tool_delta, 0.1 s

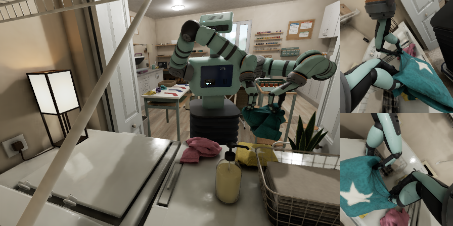R 332 247 673, -1 100 0, -19 0 -98, 0, tips 13 27 104, 18 38 104, 4 39 105. L 417 246 637, 1 100 0, 100 -1 7, 1, tips 15 -32 105, 20 -45 106, 4 -46 105. Base. Camera 470, -2 35 94, 100 6 0

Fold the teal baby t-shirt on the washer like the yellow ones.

R504500500500500500500t503525490i497485493m500492495 L499504501500500500499t501474488i496516492m500508496 B500501500
